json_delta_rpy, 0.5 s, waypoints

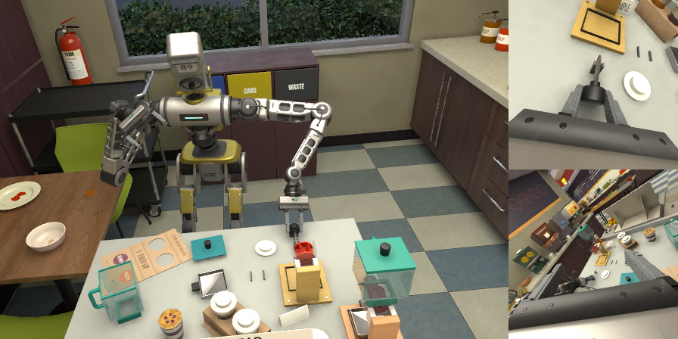R 378 -86 413, 66 74 -16, 62 -65 -44, 110. L 444 402 33, 74 2 -68, 12 -99 11, 38. Base. Camera 1545 396 1043, -83 -10 -56, -7 100 -6

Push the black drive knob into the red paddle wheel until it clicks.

{"right": {"position": {"x": 0.0, "y": 0.1, "z": 0.0}}, "left": {"position": {"x": 7.3, "y": 3.2, "z": 35.6}, "rotation": {"roll": 0.0, "pitch": 0.0, "yaw": 0.1}, "grip": 0.26}, "base": {"forward": -0.2, "left": 0.0, "turn_left": 0.0}}
